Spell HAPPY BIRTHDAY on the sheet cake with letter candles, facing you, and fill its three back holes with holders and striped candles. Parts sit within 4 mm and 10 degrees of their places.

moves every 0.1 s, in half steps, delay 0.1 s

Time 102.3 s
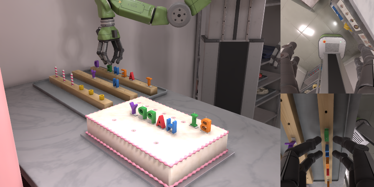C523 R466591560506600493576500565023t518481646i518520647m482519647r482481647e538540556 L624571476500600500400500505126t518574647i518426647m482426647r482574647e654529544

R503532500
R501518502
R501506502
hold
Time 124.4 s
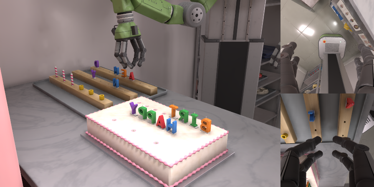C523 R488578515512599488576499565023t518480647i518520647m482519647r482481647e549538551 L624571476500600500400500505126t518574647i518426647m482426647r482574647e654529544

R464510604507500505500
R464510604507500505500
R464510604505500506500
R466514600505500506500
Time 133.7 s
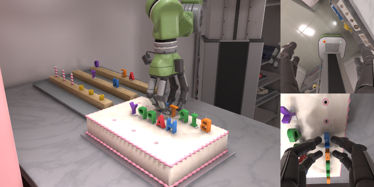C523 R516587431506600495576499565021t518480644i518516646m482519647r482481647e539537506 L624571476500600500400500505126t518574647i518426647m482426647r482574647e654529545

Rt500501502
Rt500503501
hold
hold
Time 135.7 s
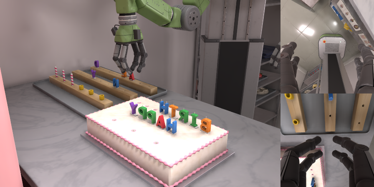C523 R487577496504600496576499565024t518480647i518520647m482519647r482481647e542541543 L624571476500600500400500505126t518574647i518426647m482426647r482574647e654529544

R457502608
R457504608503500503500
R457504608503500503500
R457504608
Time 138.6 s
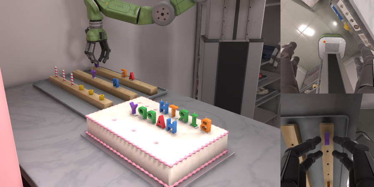C523 R449592580500600500576500565020t518482647i518518647m482519647r482481647e524538562 L624571476500600500400500505126t518574647i518426647m482426647r482574647e654529544

Ri500491500
hold
Rt500503499i500495499
Rt500504499i500493498
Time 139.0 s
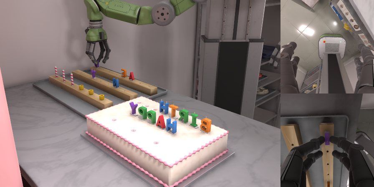C523 R449592580500600500576500565007t518489647i518512648m482519647r482481647e524538562 L624571476500600500400500505126t518574647i518426647m482426647r482574647e654529544

Rt500506498i500492497
Rt500507498i500490496
Rt500508497i500489495
hold
hold
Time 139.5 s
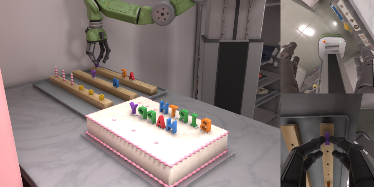C523 R449592580500600500576500565005t518490647i518511647m482519647r482481647e524538562 L624571476500600500400500505126t518574647i518426647m482426647r482574647e654529544

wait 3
R502498499
hold
R503500500
hold
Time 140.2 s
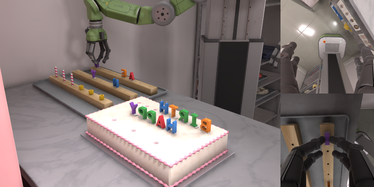C523 R449592580500600500576500565005t518490647i518511647m482519647r482481647e524539562 L624571476500600500400500505126t518574647i518426647m482426647r482574647e654529544

R503498500
R503488500
R503478500
R501466502
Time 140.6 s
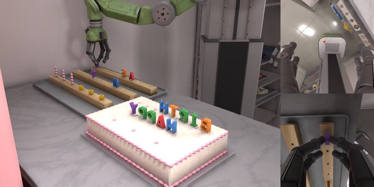C523 R450591580500600500576500565005t518490647i518511647m482519647r482481647e524538562 L624571476500600500400500505126t518574647i518426647m482426647r482574647e654529544

R501456502
R502432499
R507416489
R518424459
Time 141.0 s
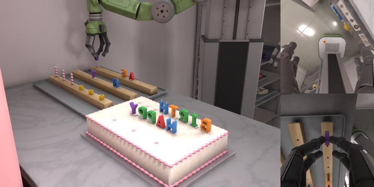C523 R450580579500600500576500565005t518490647i518511647m482519647r482481647e523533562 L624571476500600500400500505126t518574647i518426647m482426647r482574647e654529544

R533448426
R542468406
R545480398
R546486395
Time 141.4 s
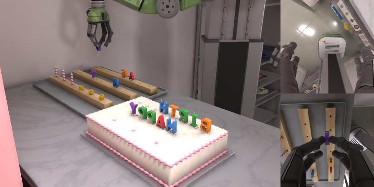C523 R456569564499600500576500565005t518490647i518511647m482519647r482481647e531531556 L624571476500600500400500505126t518574647i518426647m482426647r482574647e654529544

R544486396
R544488396
R544488396
R544490396
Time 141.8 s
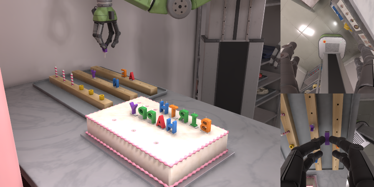C523 R466567542499600501576500565005t518490647i518511647m482519647r482481647e539530551 L624571476500600500400500505126t518574647i518426647m482426647r482574647e654529544

R546492395
R546494395
R547496397
R546498395
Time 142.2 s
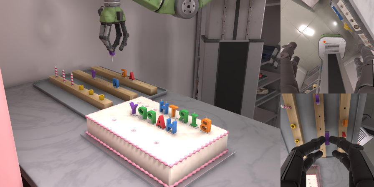C523 R475565520500600501576500565005t518490647i518511647m482519647r482481647e542530547 L624571476500600500400500505126t518574647i518426647m482426647r482574647e654529544

R544498396
R545498398
R545498398497498500500
R547500397
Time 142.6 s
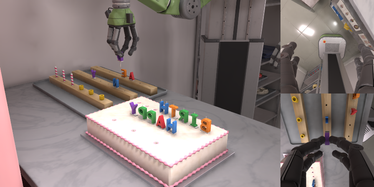C523 R485565498500600501576500565005t518490647i518511647m482519647r482481647e541530541 L624571476500600500400500505126t518574647i518426647m482426647r482574647e654529544

R546500395
R546500395
R547498397
R547498397
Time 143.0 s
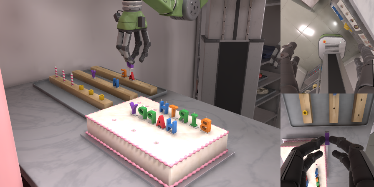C523 R494565476500600501576500566005t518490647i518511647m482519647r482481647e539530530 L624571476500600500400500505126t518574647i518426647m482426647r482574647e654529544

R545498398
R545498398
R545498398
R545506401
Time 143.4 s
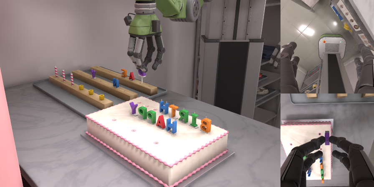C523 R504565454500600501576500566005t518490647i518511647m482519647r482481647e537530515 L624571476500600500400500505126t518574647i518426647m482426647r482574647e654529544

R543518408
R532534435
R522542464
R513528487
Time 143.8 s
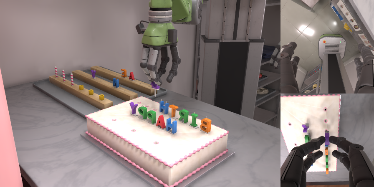C523 R511571437500600501576499566005t518490647i518511647m482519647r482481647e538532505 L624571476500600500400500505126t518574647i518426647m482426647r482574647e654529545

hold
R503500503
hold
R500500503
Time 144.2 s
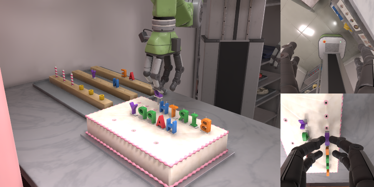C523 R512574436500600500576500566005t518490647i518511647m482519647r482481647e539533505 L624571476500600500400500505126t518574647i518426647m482426647r482574647e654529545

R498502504
R497504505
R496504508
R496504511500500503500
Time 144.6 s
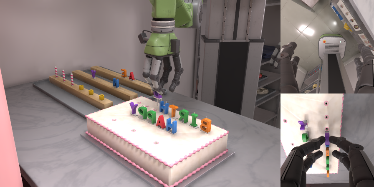C523 R512575436500600500576500566005t518490647i518511647m482519647r482481647e538534506 L624571476500600500400500505126t518574647i518426647m482426647r482574647e654529545

R496506508
R498508504
R501510502
R501510502
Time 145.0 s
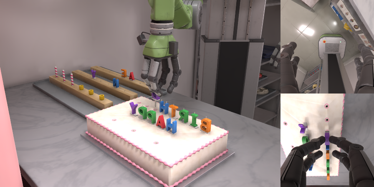C523 R511576437499600500576501566005t518490647i518511647m482519647r482481647e539535507 L624571476500600500400500505126t518574647i518426647m482426647r482574647e654529545

R501510502
R503510503
R503510503
R501508502
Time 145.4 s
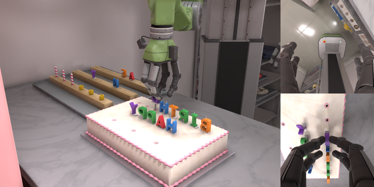C523 R511579437499600500576501566005t518490647i518511647m482519647r482481647e539536507 L624571476500600500400500505126t518574647i518426647m482426647r482574647e654529545

R501508502
R503510503
R503510503
R501508502
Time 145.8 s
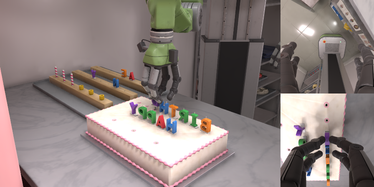C523 R511582437499600500575501566005t518490647i518511647m482519647r482481647e539537508 L624571476500600500400500505126t518574647i518426647m482426647r482574647e654529545

R501508502
R500510503
R500508503
hold
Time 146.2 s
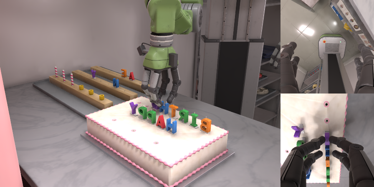C523 R511584437499600500575501566005t518490647i518511647m482519647r482481647e539537508 L624571476500600500400500505126t518574647i518426647m482426647r482574647e654529545

hold
Rt500498500i500502500
Rt500488499i500507499
Rt500491497
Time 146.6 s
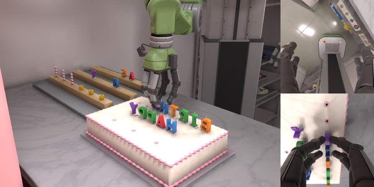C523 R511584437499600500575501566008t518488647i518512647m482519647r482481647e539537508 L624571476500600500400500505126t518574647i518426647m482426647r482574647e654529545

Rt500489498i500507499
Rt500497500i500505500
R503498503t500500502i500503501
Rt500503502i500501501
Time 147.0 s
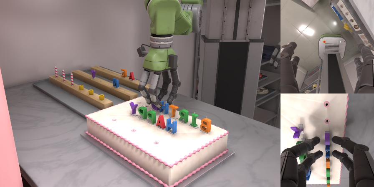C523 R511584437499600500575501566026t518477646i518520646m482519647r482481647e539537508 L624571476500600500400500505126t518574647i518426647m482426647r482574647e654529545

hold
Ri500499500
hold
hold
R499474511
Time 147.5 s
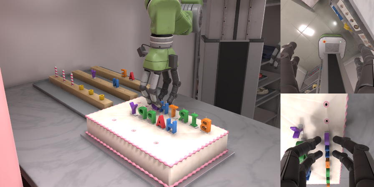C523 R511584437499600500575501566024t518480647i518520647m482519647r482481647e539537508 L624571476500600500400500505126t518574647i518426647m482426647r482574647e654529545

R494452528
R484460560
R474482591
R464496604502500499500
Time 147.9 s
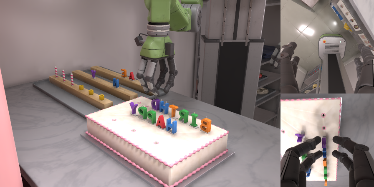C523 R507577448499600499575502566024t518480647i518520647m482519647r482481647e539539516 L624571476500600500400500505126t518574647i518426647m482426647r482574647e654529545

R459500604
R457500602
R455500602
R455502602
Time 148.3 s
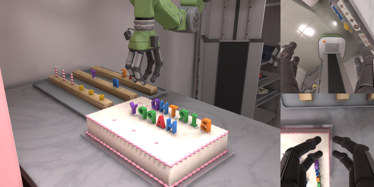C523 R498577470499600499575502566024t518480647i518520647m482519647r482481647e540541530 L624571476500600500400500505126t518574647i518426647m482426647r482574647e654529544

R457504602
R461504604
R467504605
R474508607
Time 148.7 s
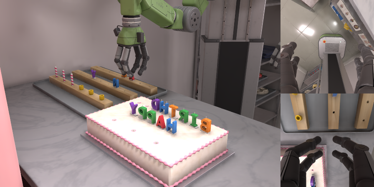C523 R489578491499600499575501566024t518480647i518520647m482519647r482481647e542542541 L624571476500600500400500505126t518574647i518426647m482426647r482574647e654529544

R484510609502500499500
R495512610
R508512610
R521514607
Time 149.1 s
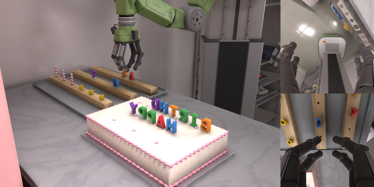C523 R487581513500600499576501566024t518480647i518520647m482519647r482481647e550543550 L624571476500600500400500505126t518574647i518426647m482426647r482574647e654529544

R529518601
R528528575
R521534548
R511524522
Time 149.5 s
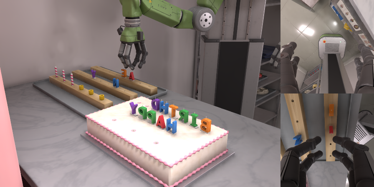C523 R492586530500600499575501566024t518480647i518520647m482519647r482481647e561545556 L624571476500600500400500505126t518574647i518426647m482426647r482574647e654529544

R504510507
hold
hold
R501512502
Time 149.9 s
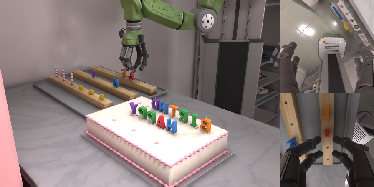C523 R492587530500600500576500566024t518480647i518520647m482519647r482481647e562545556 L624571476500600500400500505126t518574647i518426647m482426647r482574647e654529544

R503524503
R501528502500502500500
R501526502
R501516502
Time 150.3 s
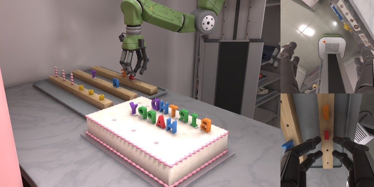C523 R492593530500600500576500565024t518480647i518520647m482519647r482481647e562547556 L624571476500600500400500505126t518574647i518426647m482426647r482574647e654529544

hold
hold
Rt500510500i500492500
hold
Rt500508499i500492500
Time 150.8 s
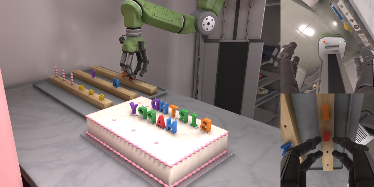C523 R492594530500600500576500565015t518485647i518516647m482519647r482481647e563548556 L624571476500600500400500505126t518574647i518426647m482426647r482574647e654529544

hold
Rt500502499i500495499
Rt500503499i500492498
Rt500505498i500490497
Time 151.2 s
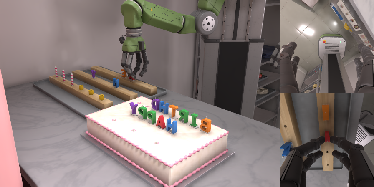C523 R492593530500600500576500565007t518489647i518512647m482519647r482481647e563548556 L624571476500600500400500505126t518574647i518426647m482426647r482574647e654529544

Rt500506498i500489496
Rt500507498i500488496
Rt500509497i500488495
hold
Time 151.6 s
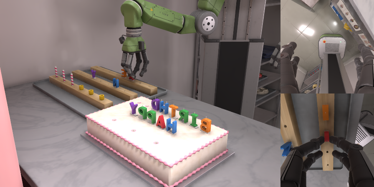C523 R492593530500600500576500565005t518489647i518510647m482519647r482481647e563548556 L624571476500600500400500505126t518574647i518426647m482426647r482574647e654529544

hold
R501490502
R501478502
R501466502
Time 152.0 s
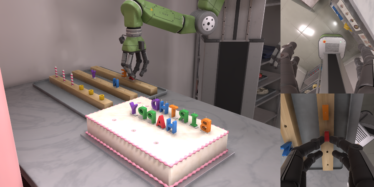C523 R492592530500600500576500565005t518489647i518510647m482519647r482481647e562547556 L624571476500600500400500505126t518574647i518426647m482426647r482574647e654529544

R500456500
R500436500
R496418493
R485424466
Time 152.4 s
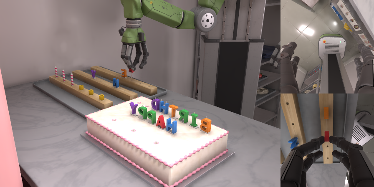C523 R492581530499600499576501565005t518489647i518510647m482519647r482481647e560541555 L624571476500600500400500505126t518574647i518426647m482426647r482574647e654529544

R474442434
R470462410
R477474400
R492480395500500500500
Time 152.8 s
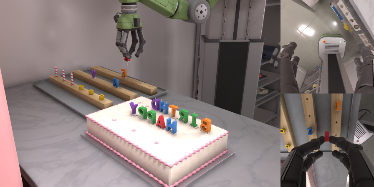C523 R487570515500600500576500565005t518489647i518510647m482519647r482481647e548534549 L624571476500600500400500505126t518574647i518426647m482426647r482574647e654529544

R503482394
R515486395
R524490397
R533494398
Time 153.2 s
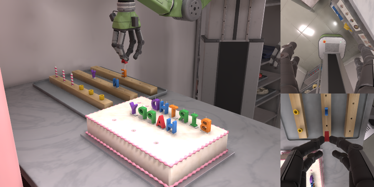C523 R488567492500600501576499565005t518489647i518510647m482519647r482481647e541531539 L624571476500600500400500505126t518574647i518426647m482426647r482574647e654529544

R537496400
R540498400
R541500402
R541500402497498500500
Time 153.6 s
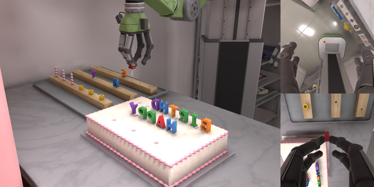C523 R496566471500600501576499565005t518489647i518510647m482519647r482481647e538531527 L624571476500600500400500505126t518574647i518426647m482426647r482574647e654529544

R540500400
R535508404
R530520411
R522536438
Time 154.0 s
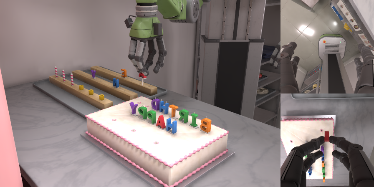C523 R504568450500600501575499566005t518489647i518510647m482519647r482481647e536531512 L624571476500600500400500505126t518574647i518426647m482426647r482574647e654529545

R513542466
R508530488
hold
hold
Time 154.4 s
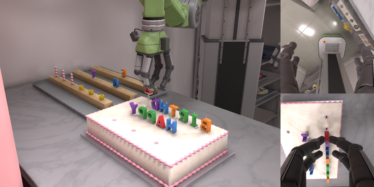C523 R507575442500600501575499566005t518489647i518510647m482519647r482481647e537534509 L624571476500600500400500505126t518574647i518426647m482426647r482574647e654529545

hold
hold
hold
R500500503
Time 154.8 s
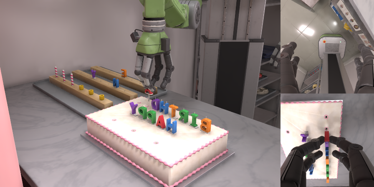C523 R506575442500600500575500566005t518489647i518510647m482519647r482481647e537535510 L624571476500600500400500505126t518574647i518426647m482426647r482574647e654529545

R497504505502500499500
R496506508
R496506508502500499500
R496506508502500499500
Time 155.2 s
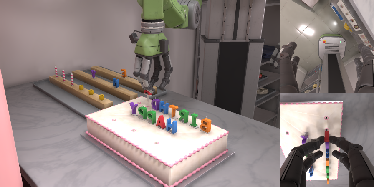C523 R506576443501600501575499566005t518489647i518510647m482519647r482481647e536535510 L624571476500600500400500505126t518574647i518426647m482426647r482574647e654529545

R498508504
R501510502
R501510502
R503508503
